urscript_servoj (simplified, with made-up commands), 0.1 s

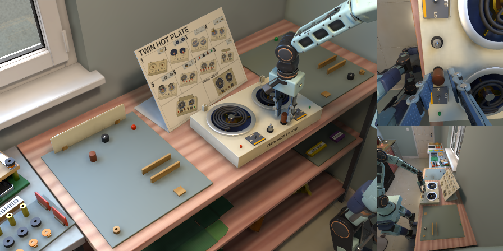R joints -83 41 -45 112 29 46 102, 338 297 102, 2 -14 -99, 98 19 -1, 33. Torso joints 439. Base. Camera -356 1274 1085, 58 -47 -67, -64 -77 -1
servoj([-1.4562, 0.7079, -0.7794, 1.9588, 0.5090, 0.7983, 1.7797])
rq_move(194)
set_torso([0.439])
set_base([0.000, 0.000, 0.0000])

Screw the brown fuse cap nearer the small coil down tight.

servoj([-1.3944, 0.6184, -0.6652, 2.0273, 0.3914, 0.6637, 1.3936])
